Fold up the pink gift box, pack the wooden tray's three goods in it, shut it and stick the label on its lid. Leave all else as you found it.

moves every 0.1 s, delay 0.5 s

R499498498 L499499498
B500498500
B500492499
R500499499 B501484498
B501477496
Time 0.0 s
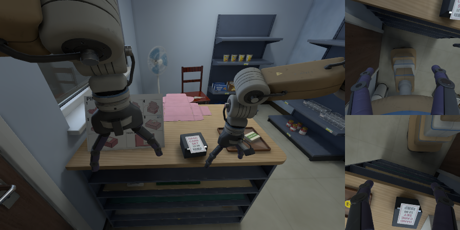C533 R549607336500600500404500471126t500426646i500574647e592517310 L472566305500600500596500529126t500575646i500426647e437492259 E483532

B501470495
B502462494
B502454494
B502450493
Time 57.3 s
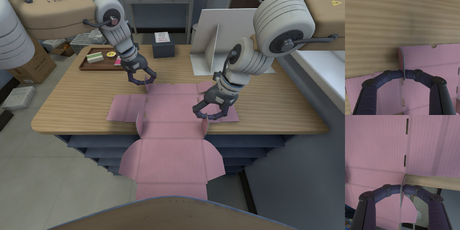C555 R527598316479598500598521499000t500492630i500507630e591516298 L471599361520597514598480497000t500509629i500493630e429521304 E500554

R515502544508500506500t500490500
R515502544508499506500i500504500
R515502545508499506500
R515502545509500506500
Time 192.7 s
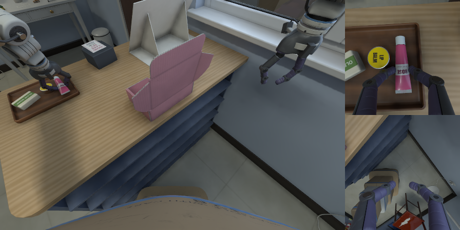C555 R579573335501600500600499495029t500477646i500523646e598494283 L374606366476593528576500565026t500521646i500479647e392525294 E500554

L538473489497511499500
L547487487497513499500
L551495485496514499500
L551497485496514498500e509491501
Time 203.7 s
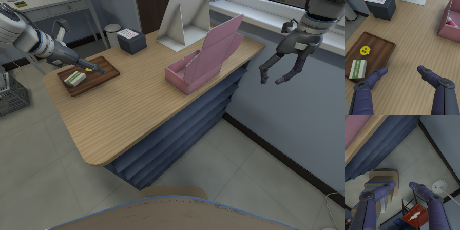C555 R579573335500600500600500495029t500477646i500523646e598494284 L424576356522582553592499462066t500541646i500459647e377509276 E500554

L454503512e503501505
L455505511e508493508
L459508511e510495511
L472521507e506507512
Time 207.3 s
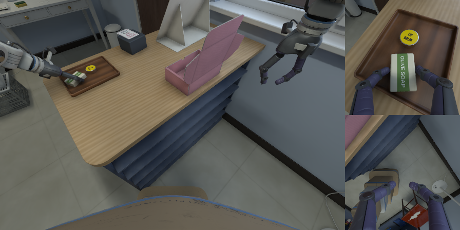C555 R579573335501600500600499495029t500477646i500523646e598494283 L384607380522582553593500462056t500536646i500464647e382530288 E500554

Lt500490498i500515497
L501490498t500491498
L501476498t500490498
L501462498
L501453498
L502449498
L502448498
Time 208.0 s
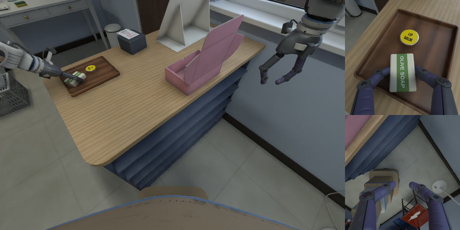C555 R579573335501600500600499495029t500477646i500523646e598494283 L384607380522582553593500462049t500533646i500467646e382530288 E500554

L501459498
L501478499
hold
hold
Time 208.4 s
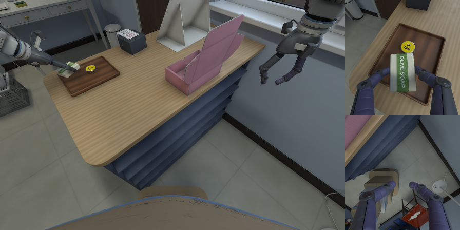C555 R579573335501600500600499495029t500477646i500523646e598494283 L384591380522582553592500462049t500533646i500467646e381521286 E500554

hold
hold
hold
B503495500
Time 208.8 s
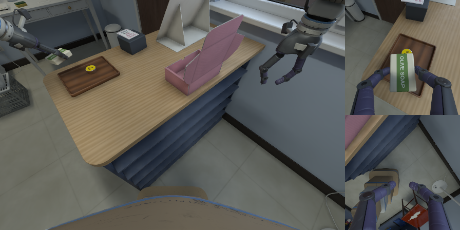C555 R579573335501600500600499495029t500477646i500523646e598494284 L384578380522582553592500462049t500533646i500467646e383513285 E500554

B509486500
B516476500
B522467499
B527459499
B531453499
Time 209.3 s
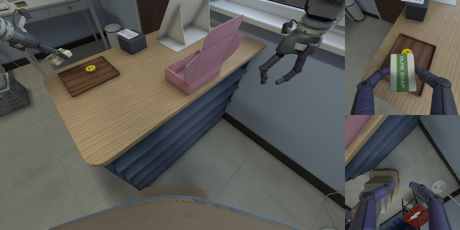C555 R580573335501600501600499495029t500477646i500523646e599495284 L384578380522582553592499462049t500533646i500467646e384513286 E500554

B535448498
B536446498
B537445499
B536446499
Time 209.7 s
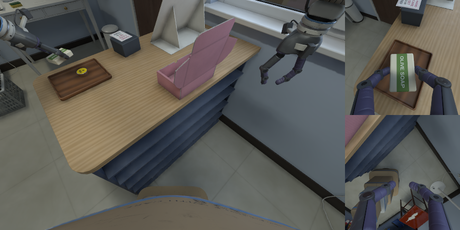C555 R580573336501600500600499495029t500477646i500523646e597495283 L384578380522582553592500462049t500533646i500467646e382513284 E500554

B534449498
B529456498
B525462499
B520470500
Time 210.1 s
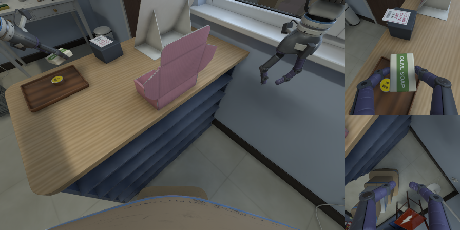C555 R580573335500600500600500495029t500477646i500523646e595495282 L384578380522582553592500462049t500533646i500467646e381513283 E500554

B513480500
B507489500
hold
hold
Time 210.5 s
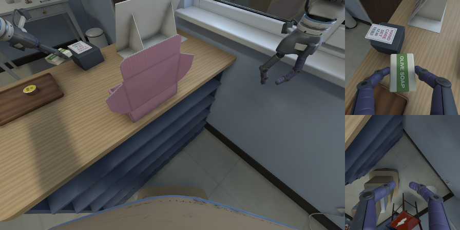C555 R579573335500600500600500495029t500477646i500523646e596494282 L383578379522582553593500462049t500533646i500467646e380513283 E500554

hold
hold
hold
hold
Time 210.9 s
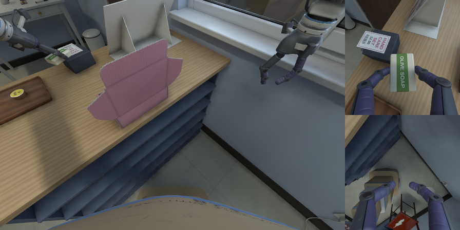C555 R579573335500600500600500495029t500477646i500523646e598494283 L383578379522582553593500462049t500533646i500467646e382513284 E500554

hold
L504498497500499500500
L520499492498493500500
L537499486495487499500
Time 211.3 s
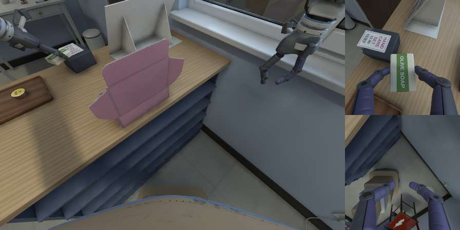C555 R579573335501600500600499495029t500477646i500523646e598494283 L384578380522582553592500462049t500533646i500467646e383513285 E500554

L546498483494484499500e505491500
L547499483494483499500
L548500483493483499500
L546499484493484499500
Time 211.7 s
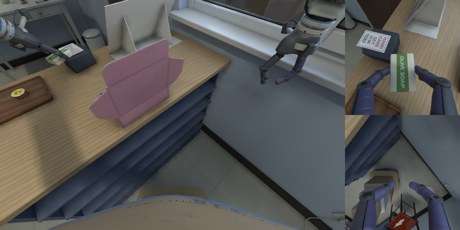C555 R579573335501600500600499495029t500477646i500523646e598494283 L385578379521582553593499464049t500533646i500467646e383513285 E500554

L546499484493484498500
L546500484494483498500
L545500484494483499500
L546500484493483499500
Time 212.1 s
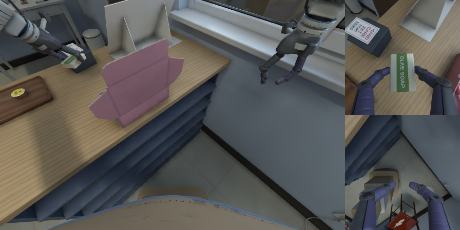C555 R579573335501600500600499495029t500477646i500523646e598494284 L403579373510586550599496487049t500533646i500467646e384509283 E500554

L545500484493483499500
L546500484494483498500e548495514
L545500484494483498500
L544499484494484499500
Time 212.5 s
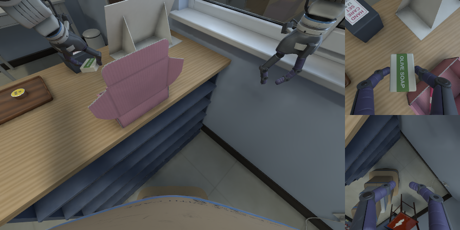C555 R579573335501600500600499495029t500477646i500523646e598494284 L423579366500590543599494512049t500533646i500467646e394505289 E500554

L546500484493483499500e556502505
L544500484494483498500e557500500
L543499485494484498500e557503496
L540500485494485499500e555511495
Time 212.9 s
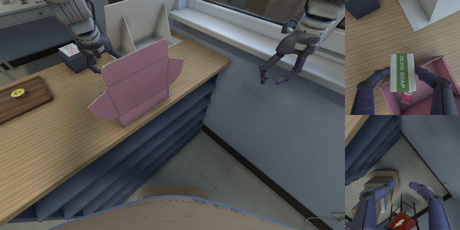C555 R579573335501600500600499495029t500477646i500523646e598494283 L442580360492594533593495537049t500533646i500467646e412502295 E500554

L526499490497490499500e538510497
hold
hold
hold
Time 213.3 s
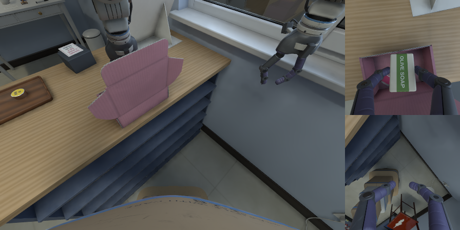C555 R579573335500600500600500495029t500477646i500523646e598494283 L461580353487597521581498559049t500533646i500467646e433501296 E500554

hold
L499499498500500500500
L499509498
L498527498500501500500
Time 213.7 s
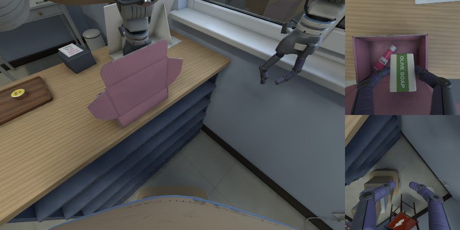C555 R579573335500600500600500495029t500477646i500523646e597494284 L470580350486598515573500568049t500533646i500467646e448504295 E500554

L498537499500502500500
L499537499
L499534498
L499530498
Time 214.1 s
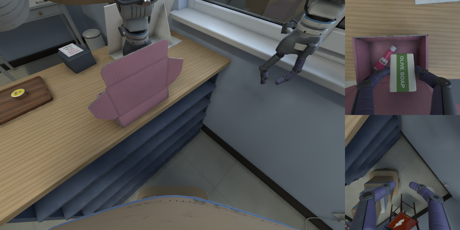C555 R579573335500600500600500495029t500477646i500523646e598494284 L470581350486598515573500568049t500533646i500467646e448504295 E500554

L499525498
L498517498
L498509498
hold
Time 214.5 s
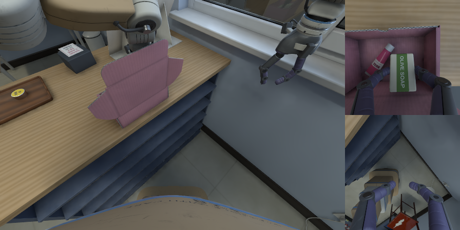C555 R579573335500600500600500495029t500477646i500523646e598494283 L470596350486598515574500567049t500533646i500467646e446511298 E500554

hold
hold
hold
hold
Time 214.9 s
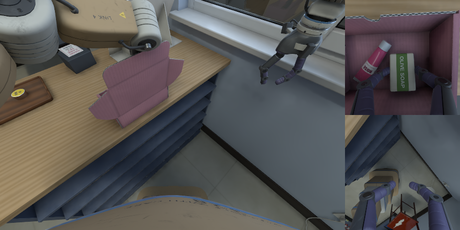C555 R579573335500600501600500495029t500477646i500523646e597495284 L470606350486598516574500567049t500533646i500467646e445517301 E500554

Lt500495499i500507499
Lt500499500i500501500
Lt500502500i500498500
Lt500504500i500496500
